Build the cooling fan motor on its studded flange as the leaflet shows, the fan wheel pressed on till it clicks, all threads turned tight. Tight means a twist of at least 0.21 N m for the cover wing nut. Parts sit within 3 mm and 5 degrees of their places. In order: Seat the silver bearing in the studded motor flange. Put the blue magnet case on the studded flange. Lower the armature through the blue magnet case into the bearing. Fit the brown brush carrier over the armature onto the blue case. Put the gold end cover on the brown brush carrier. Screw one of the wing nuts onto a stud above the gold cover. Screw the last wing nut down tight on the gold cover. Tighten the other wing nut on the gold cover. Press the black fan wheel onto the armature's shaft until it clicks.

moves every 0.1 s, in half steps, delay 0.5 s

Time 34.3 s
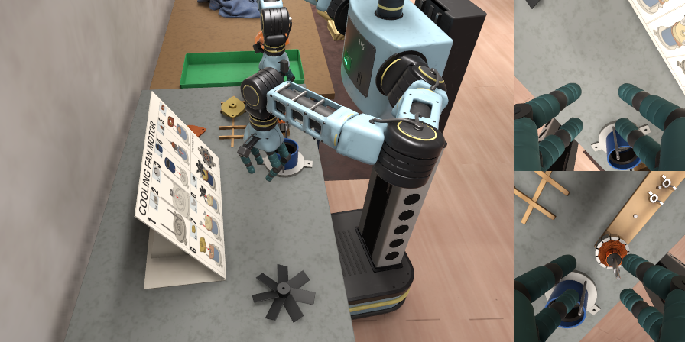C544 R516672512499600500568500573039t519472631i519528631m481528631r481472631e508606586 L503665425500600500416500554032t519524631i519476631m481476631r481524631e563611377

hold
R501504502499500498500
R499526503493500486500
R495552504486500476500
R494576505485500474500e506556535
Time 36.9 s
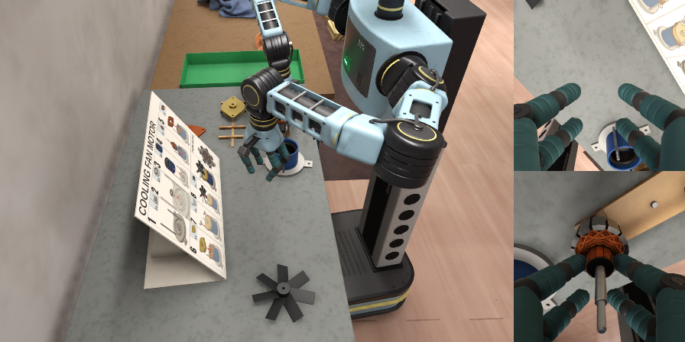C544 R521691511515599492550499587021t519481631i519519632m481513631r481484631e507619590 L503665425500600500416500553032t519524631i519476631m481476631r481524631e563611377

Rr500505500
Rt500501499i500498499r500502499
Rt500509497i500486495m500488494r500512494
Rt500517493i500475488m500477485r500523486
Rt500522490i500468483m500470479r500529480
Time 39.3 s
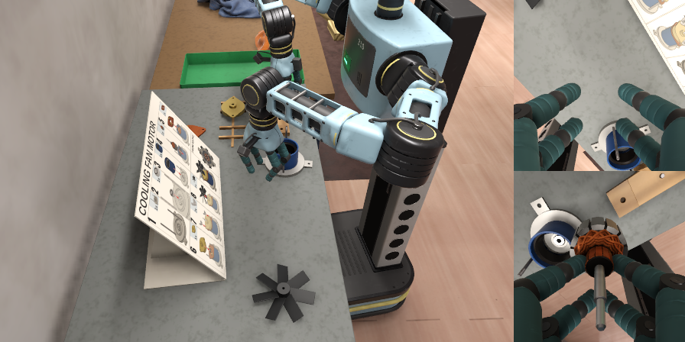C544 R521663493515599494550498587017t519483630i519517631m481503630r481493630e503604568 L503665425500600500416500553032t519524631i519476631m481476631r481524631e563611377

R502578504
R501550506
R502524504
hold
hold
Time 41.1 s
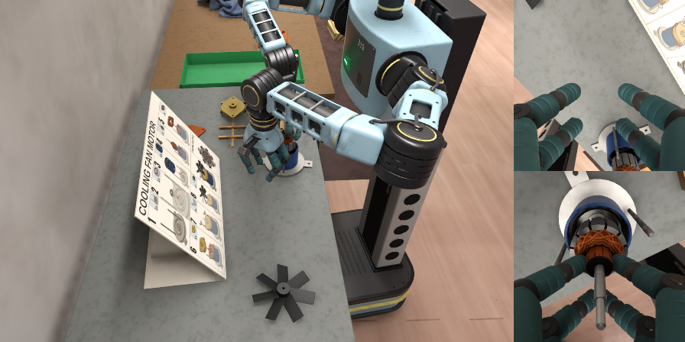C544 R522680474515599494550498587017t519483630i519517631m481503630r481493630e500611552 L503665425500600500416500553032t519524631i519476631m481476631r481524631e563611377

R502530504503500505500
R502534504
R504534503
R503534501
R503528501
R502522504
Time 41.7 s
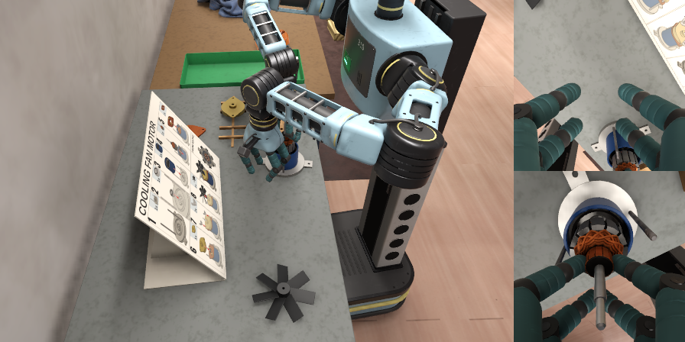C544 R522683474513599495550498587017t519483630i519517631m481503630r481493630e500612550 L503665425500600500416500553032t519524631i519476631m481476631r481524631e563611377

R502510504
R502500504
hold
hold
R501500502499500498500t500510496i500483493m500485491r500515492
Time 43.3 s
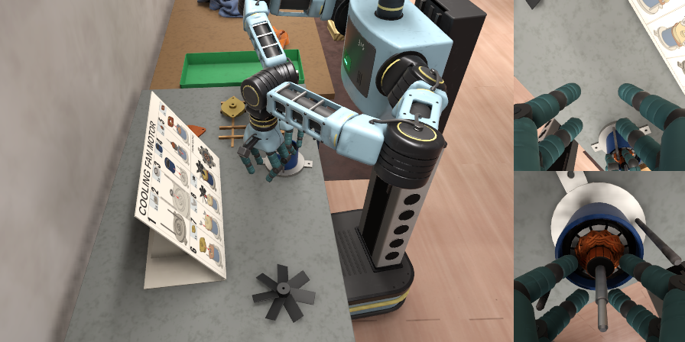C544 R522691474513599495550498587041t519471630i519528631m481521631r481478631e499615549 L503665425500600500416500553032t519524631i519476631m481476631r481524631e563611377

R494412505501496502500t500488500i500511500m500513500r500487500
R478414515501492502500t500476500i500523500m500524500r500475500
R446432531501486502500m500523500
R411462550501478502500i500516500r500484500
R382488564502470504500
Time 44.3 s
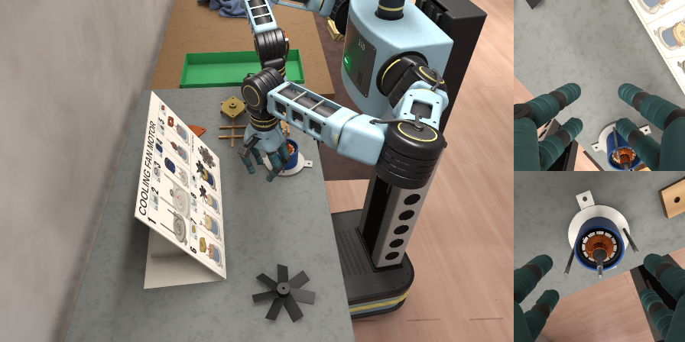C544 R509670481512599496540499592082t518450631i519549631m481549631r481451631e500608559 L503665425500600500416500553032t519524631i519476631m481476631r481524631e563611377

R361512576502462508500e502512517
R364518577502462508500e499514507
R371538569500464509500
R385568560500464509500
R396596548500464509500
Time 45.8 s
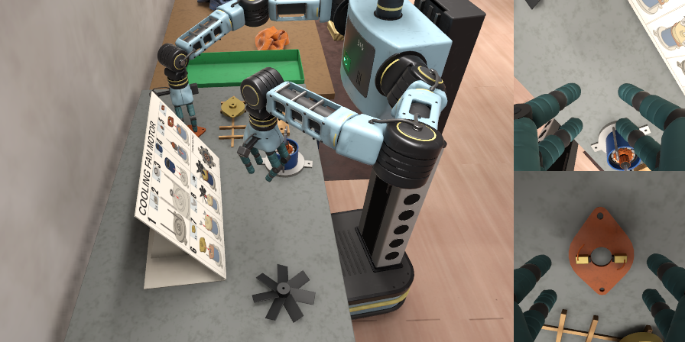C544 R441698514501600500471500596084t518450631i519550631m481550631r481450631e498628562 L503665425500600500416500553032t519524631i519476631m481476631r481524631e563611377

hold
R502498499
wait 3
R505522502
R508542503500498500500
R508552503
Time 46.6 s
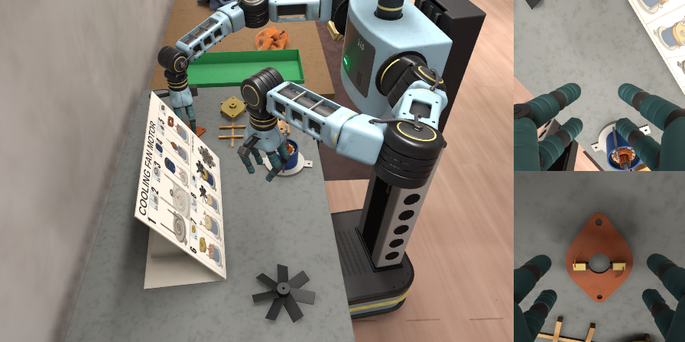C544 R440698514500600500471500596084t518450631i519550631m481550631r481450631e498628562 L503665425500600500416500553032t519524631i519476631m481476631r481524631e563611377

R505544502
R504528503
hold
hold
Rt500505500i500495500m500494500r500506500
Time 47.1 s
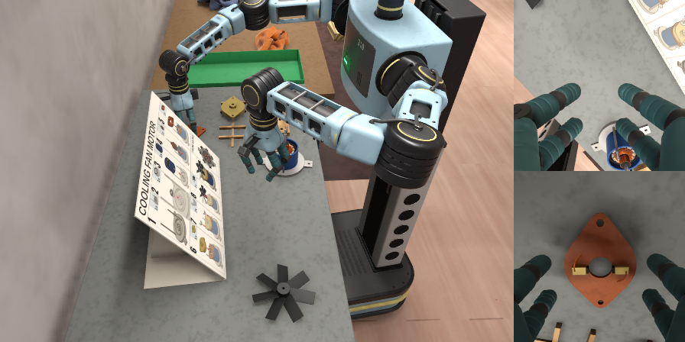C544 R441704514500600500470500595084t518450631i519550631m481550631r481450631e499630561 L503665425500600500416500553032t519524631i519476631m481476631r481524631e563611377

Rt500511500i500489500m500488500r500512500
Rt500511500m500488500r500512500
Rt500511500i500489500m500488500r500512500
Rt500500499i500500499m500499500r500501500
Rt500504500i500492500m500492500r500508500
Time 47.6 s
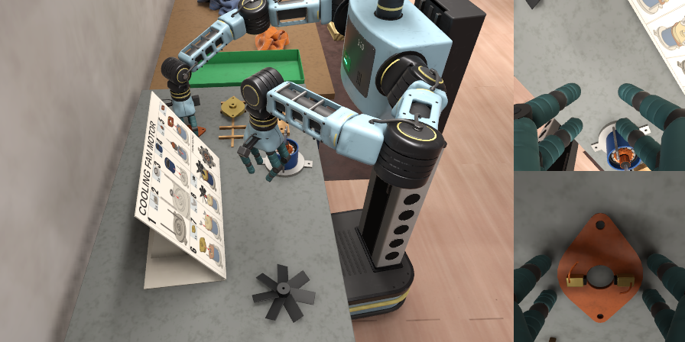C544 R441707514500600500470500595083t518451631i519549631m481549631r481451631e499632561 L503665425500600500416500553032t519524631i519476631m481476631r481524631e563611377

Rt500507499i500489499m500489499r500511499
Rt500509500i500488499m500487499r500513499
Rt500510499i500487498m500486498r500514498
Rt500509499i500487498m500486498r500514498
Ri500486498m500484498r500515498
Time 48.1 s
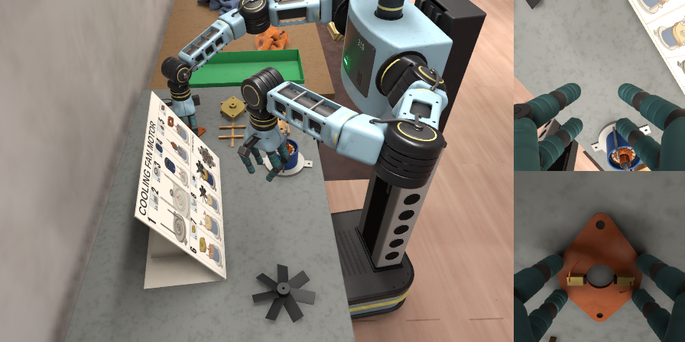C544 R441707514500600500470500595064t519460631i519541631m481539631r481461631e499632561 L503665425500600500416500553032t519524631i519476631m481476631r481524631e563611377

Rt500510498i500484497m500483497r500517497
Rt500511498i500483497m500481496r500518496
R501500502t500512498i500481497m500480496r500519496
R501496502t500513498i500480496m500478496r500521496
R503480501t500514498i500478496m500477495r500522495
R508454498500498500500t500515498i500477496m500476495r500524495
R524424495500488500500t500516497i500476495m500474494r500525494
R548400488500474500500t500517497i500474494m500473494r500526494
R569384482500462500500i500473494m500472493r500527493
R580376477499454498500t500519496i500471493m500470492r500529492
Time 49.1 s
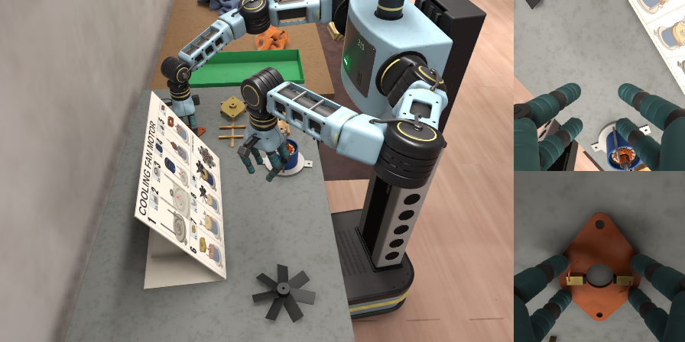C544 R441706514500600500470500595054t519465631i519536631m481535631r481465631e499632561 L503665425500600500416500553032t519524631i519476631m481476631r481524631e563611377

R590382470499450498500e511438532
R599396461499448498500t499520496i500469492m500468491r500531491
R610420451499448498500t499521495i500468491m500467490r500533490
R623448443501448497500t499522495i500466490m500465489r500534489
R631472437501448497500
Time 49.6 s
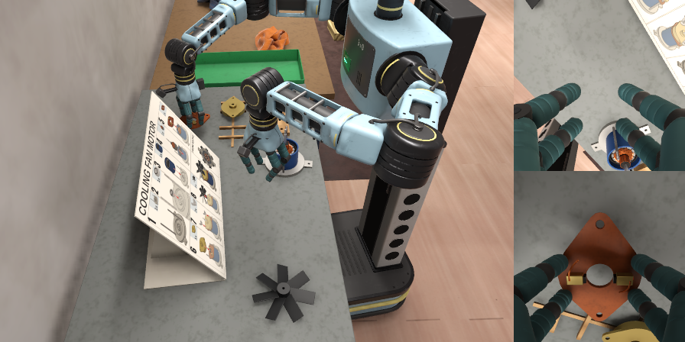C544 R450687511499600500453499588054t519465631i519536631m481535631r481465631e500621569 L503665425500600500415500553032t519524631i519476631m481476631r481524631e563611377

R637486434501448497500
R639492433499450498500
R640492432499450498500
R640494432499450498500e495486443
R640494430499448498500
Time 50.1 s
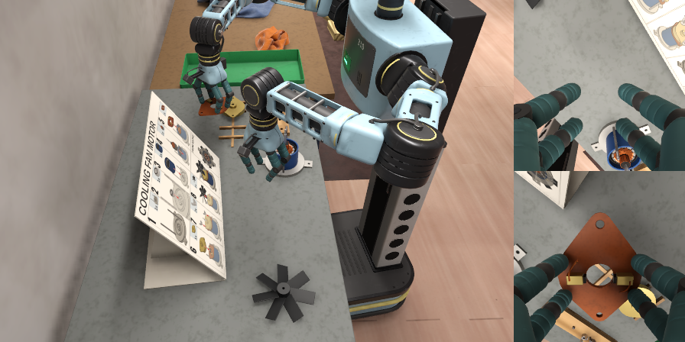C544 R473671501499600500424499565054t520465631i519536631m481535631r481465631e501612572 L503665425500600500416500553032t519524631i519476631m481476631r481524631e563611377

R635504435499450498500
R624518440499454498500
R597534453499466498500
R560550473499480498500
R529548491
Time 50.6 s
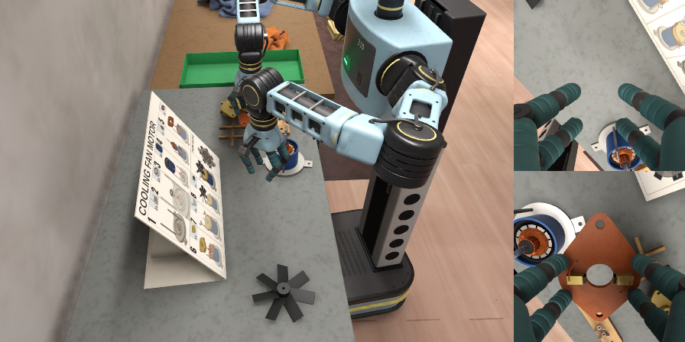C544 R501670486499600500406499533054t519465631i519536631m481535631r481465631e500610562 L503665425500600500416500554032t519524631i519476631m481476631r481524631e563611377

R509532500499496498500
hold
hold
hold
hold
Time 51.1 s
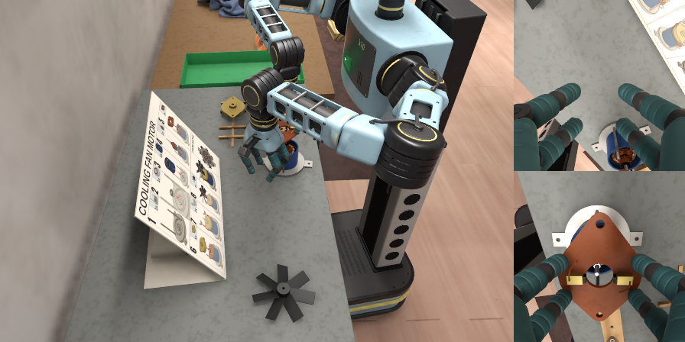C544 R519677477500600500401500511054t519465631i519536631m481535631r481465631e500612550 L503665425500600500416500554032t519524631i519476631m481476631r481524631e563611377

R500506500
R500512500498502501500
R500518500
R501520502
hold
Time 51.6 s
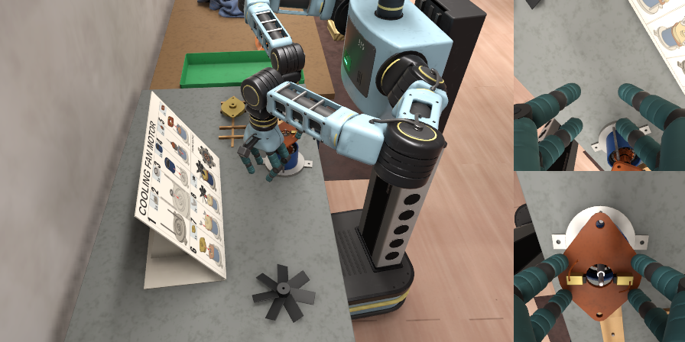C544 R519679477500600500401500510054t519465631i519536631m481535631r481465631e499613550 L503665425500600500416500553032t519524631i519476631m481476631r481524631e563611377

hold
hold
hold
hold
hold
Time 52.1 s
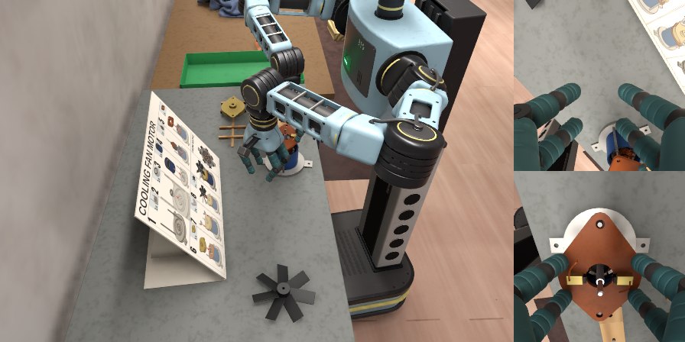C544 R518682477500600500401500511054t519465631i519536631m481535631r481465631e499615550 L503665425500600500416500554032t519524631i519476631m481476631r481524631e563611377

R502500504
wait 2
R504514503
R504526503
R502536504
R501536502
R501530502
R501524502
R502512504
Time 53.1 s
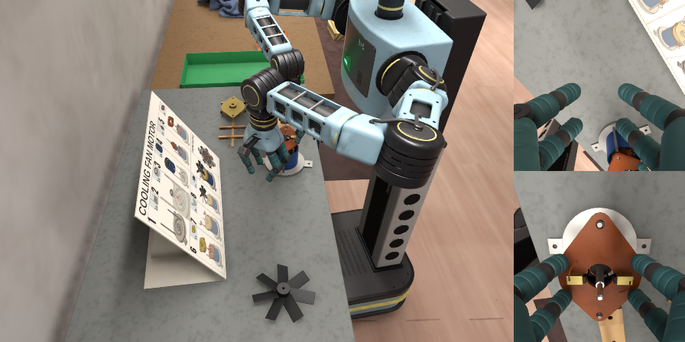C544 R519684477500600500401500511054t519465631i519536631m481535631r481465631e499616550 L503665425500600500416500553032t519524631i519476631m481476631r481524631e563611377

R502502504
hold
hold
Rt499519496i500470492m500469492r500530492
Rt499508500i500485498m500484498r500515498
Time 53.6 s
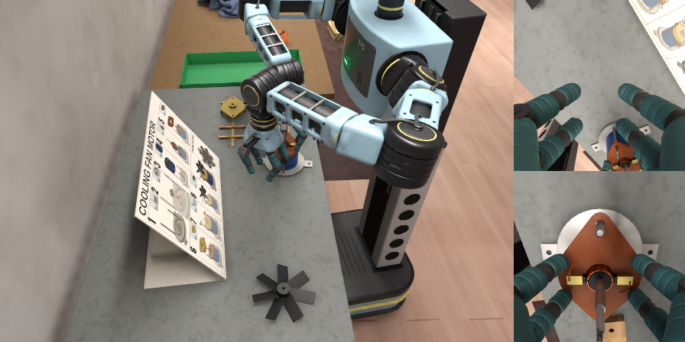C544 R518690477500600500401500511054t520465631i519536631m481535631r481465631e499618549 L503665425500600500416500553032t519524631i519476631m481476631r481524631e563611377

Rt499494500i500503500m500503500r500497500
Rt499490500i500509500m500510500r500490500
Rt499488500i500511500m500511500r500488500
Ri500512500m500512500r500487500
Rt500497501m500507500r500494500
Rt500501500i500502500m500501500r500499500
R501486502t500501500i500499500
R501466502i500498500
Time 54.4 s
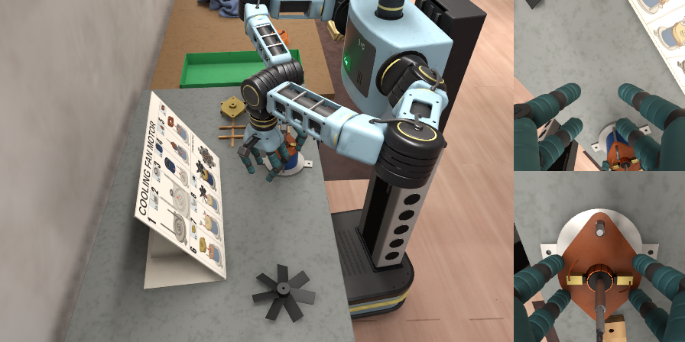C544 R519690477500600500401500511067t519457631i519541631m481541631r481459631e499619549 L503665425500600500416500554032t519524631i519476631m481476631r481524631e563611377

R501444502t500494500i500504500m500505500r500495500
R504430503m500505500
R504422503
R504420503
R501424502
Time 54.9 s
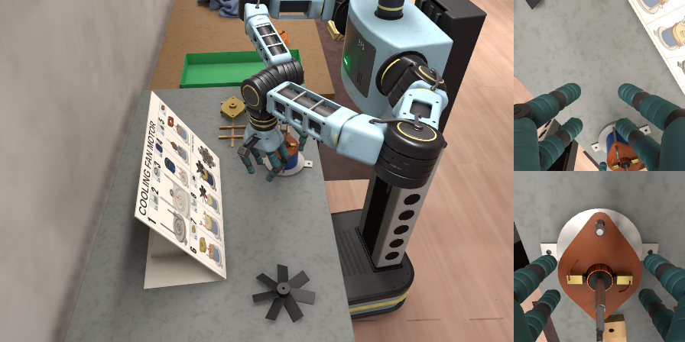C544 R518688477500600500401500511075t518455631i519547631m481546631r481454631e499618549 L503665425500600500416500553032t519524631i519476631m481476631r481524631e563611377

R501434502e508464503
R501452502e505476502
R502472504e504488498
Re502496499
hold
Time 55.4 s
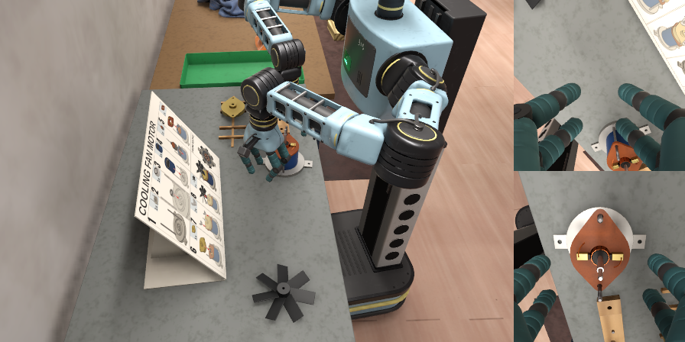C544 R519673477500600499401500511085t518449631i519551631m481551631r481449631e500611551 L503665425500600500416500553032t519524631i519476631m481476631r481524631e563611377

hold
hold
R503500501 B499501500
B491504500
B477509499
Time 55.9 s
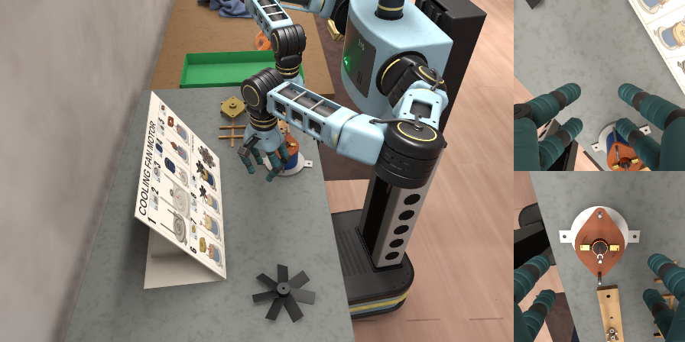C544 R518667477500600500401500511085t518449631i519551631m481551631r481449631e501608551 L503665425500600500416500553032t519524631i519476631m481476631r481524631e563611377

B463515498
B455519498
B454519499
B461516499
B474511499
hold
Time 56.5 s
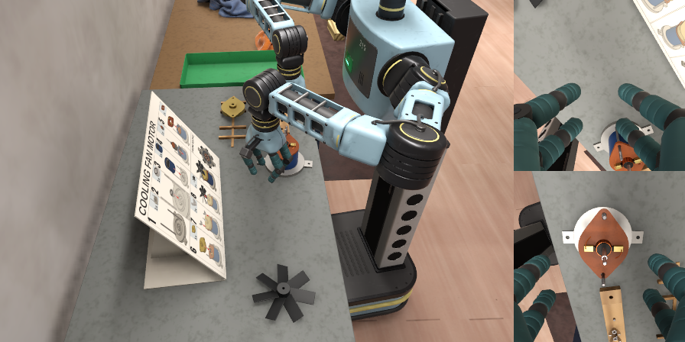C544 R523667476501600499401501512085t518449631i519551631m481551631r481449631e510607549 L508665424501600500416500554032t519524631i519476631m481476631r481524631e572611375

hold
hold
hold
hold
hold
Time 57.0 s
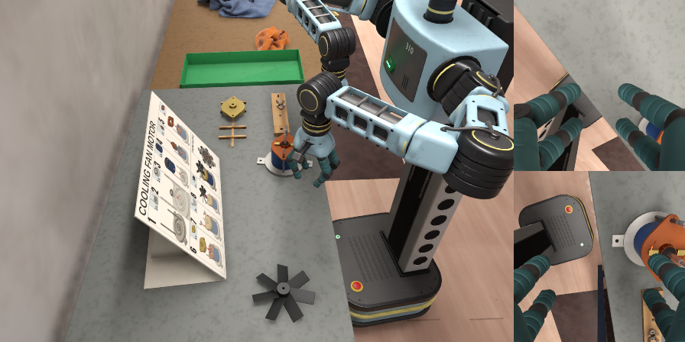C544 R547666471499600500401499512085t518449631i519551631m481551631r481449631e528608546 L532665419499600500416499554032t519524631i519476631m481476631r481524631e589611371

hold
hold
R495502507 L497502499500502500500
R482506522500498500500 L494512478500518500500
R464514544 L489526454500536500500
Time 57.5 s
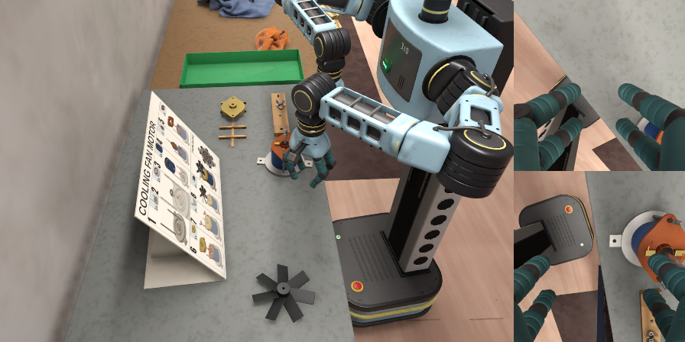C544 R545667471500600500401500512085t518449631i519551631m481551631r481449631e527607546 L529665419500600500416500554032t519524631i519476631m481476631r481524631e589611371

R438524570500496500500 L477546425500560500500
R417534591500494500500 L466560403498576501500
R404538604500494500500 L461570388498588501500
R399540609500494500500 L462572380498592501500
R399538609501494502500 L463574378498594501500
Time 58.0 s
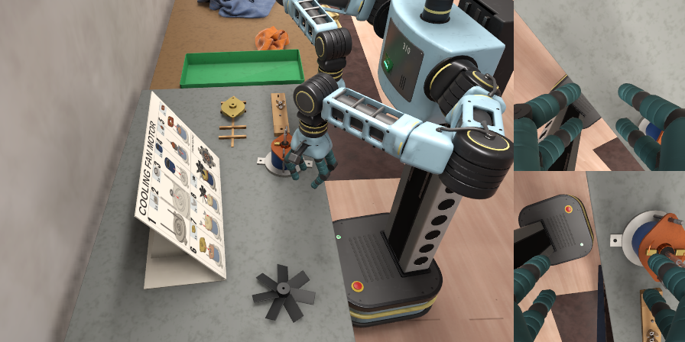C544 R543667473500600500401500511085t518449631i519551631m481551631r481449631e527608549 L529666417500600500419500558032t519524631i519476631m481476631r481524631e590612370

R401538608501492502500 L463574378498594501500e492516502
R399538609503492501500e528518576 L462572380497592504500
R398540611503494501500 L465568386497588504500
R398540611503494501500 L470556406497574504500
R399540609501494502500 L479542428496556502500
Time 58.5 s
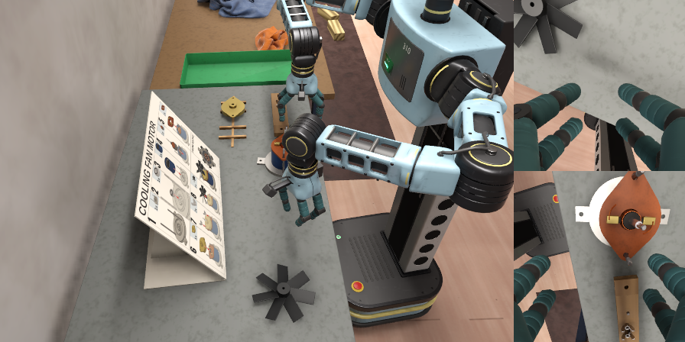C544 R525675492501600499400501508085t518449631i519551631m481551631r481449631e529615571 L521679396501600501463499593032t519524631i519476631m481476631r481524631e593619369

R399540609501492502500 L486524458496534502500
R399538609
R401538608501494502500
R405536602501494502500
R421530585501494502500
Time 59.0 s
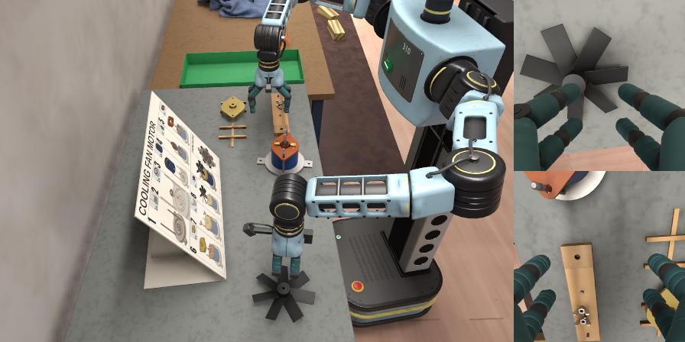C544 R504683514501600499400501502085t518449631i519551631m481551631r481449631e535620585 L514694373501600501524499597032t519524631i519476631m481476631r481524631e588622370

R440522564 L503498501500500500500
R465512539
hold
R496500506
hold
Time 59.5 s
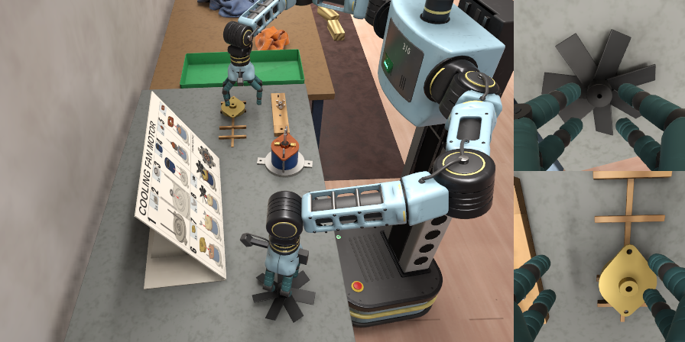C544 R483691536501600499400501498085t518449631i519551631m481551631r481449631e537624589 L512696369500600499534500594032t519524631i519476631m481476631r481524631e587623370

hold
hold
hold
R502498499
hold
